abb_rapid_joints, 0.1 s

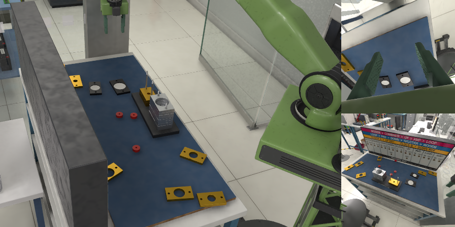R joints 14 56 81 1 44 30, 976 -222 153, -1 1 -100, -70 -71 0, 63. Torso joints 813. Base. Camera 83 1128 973, 31 -72 -62, -88 -46 9
MoveAbsJ [13.7,55.5,80.9,0.7,44.2,30.4], vmax, fine, tool0;
g_MoveTo 62.7;
Set_torso [812.8];
Set_base [0.0,0.0,0.0];

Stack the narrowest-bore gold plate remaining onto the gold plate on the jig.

MoveAbsJ [10.6,56.5,79.7,0.8,44.4,33.0], vmax, fine, tool0;
Set_base [0.0,0.1,0.0];
